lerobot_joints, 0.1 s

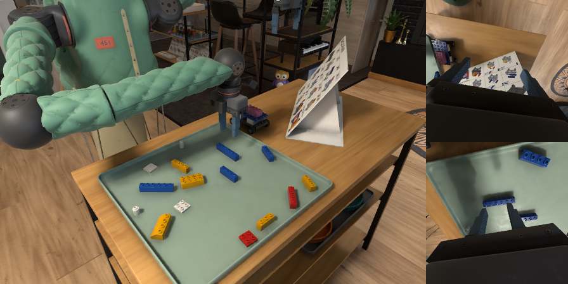R joints 81 16 -85 105 -98 93 -10, 652 149 96, 0 1 -100, 99 14 0, 43. L joints 31 123 -32 128 115 -76 17, 438 600 301, 0 0 -100, 0 100 0, 110. Torso joints 612. Base. Camera 1260 -322 558, -69 46 -55, 57 82 -3
{"right_j1.pos": 80.6, "right_j2.pos": 15.9, "right_j3.pos": -85.5, "right_j4.pos": 104.9, "right_j5.pos": -98.5, "right_j6.pos": 93.5, "right_j7.pos": -10.0, "right_grip.pos": 39, "left_j1.pos": 31.0, "left_j2.pos": 123.4, "left_j3.pos": -31.7, "left_j4.pos": 127.8, "left_j5.pos": 114.8, "left_j6.pos": -75.9, "left_j7.pos": 17.0, "left_grip.pos": 100, "t1.pos": 611.9, "forward.pos": 0.0, "left.pos": 0.0, "turn_left.pos": 0.0}

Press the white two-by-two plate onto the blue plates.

{"right_j1.pos": 80.6, "right_j2.pos": 20.4, "right_j3.pos": -85.6, "right_j4.pos": 105.5, "right_j5.pos": -98.5, "right_j6.pos": 93.1, "right_j7.pos": -14.9, "right_grip.pos": 36, "left_j1.pos": 31.0, "left_j2.pos": 123.4, "left_j3.pos": -31.7, "left_j4.pos": 127.7, "left_j5.pos": 114.8, "left_j6.pos": -75.9, "left_j7.pos": 17.0, "left_grip.pos": 100, "t1.pos": 611.9, "forward.pos": 0.0, "left.pos": -0.1, "turn_left.pos": 0.0}
